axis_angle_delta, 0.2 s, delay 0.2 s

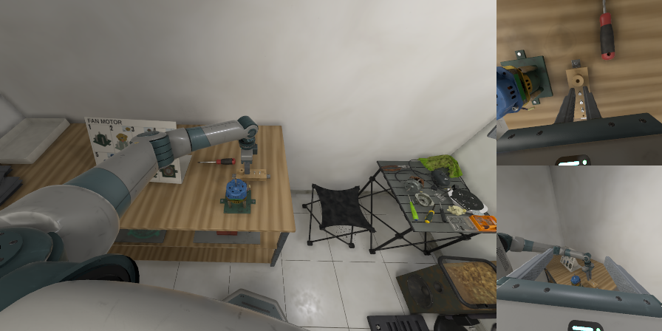R 442 -312 1435, 35 93 -7, 89 -36 -27, 128. L 681 186 907, 0 0 -100, 96 26 0, 20. Base. Head 16 51. Camera 130 20 1644, 61 18 -77, 28 -96 0

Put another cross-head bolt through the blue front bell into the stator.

right position: 0.0 0.0 0.0; rotation: -0.91 -0.35 0.23 0.1
left position: 0.0 0.1 -1.2; rotation: 0.07 -0.95 -0.30 0.4
base: 0.0 0.0 0.0
head: 0.1 0.0
